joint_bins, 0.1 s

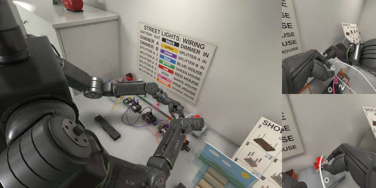R joints 30 10 -36 69 -15 -34 101, 681 -78 95, 52 54 -66, 79 -60 14, 1, tips 13 30 104, 14 50 105, 6 38 52, -8 36 47, -18 35 43. L joints 34 12 -38 75 60 -45 18, 580 -44 131, -16 -68 -71, -96 29 -6, 2, tips 12 -28 104, 14 -48 106, 6 -38 53, -9 -36 47, -18 -35 43. Torso joints 775. Base. Camera 116 -389 701, 44 65 -62, 85 -53 5

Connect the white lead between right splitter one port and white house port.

130 128 126 124 137 127 125 0 128 128 128 128 128 128 128 128 128 128 128 128 128 128 128 128 124 129 113 137 130 113 1 128 128 128 128 128 128 128 128 128 128 128 128 128 128 128 128 128 128 128
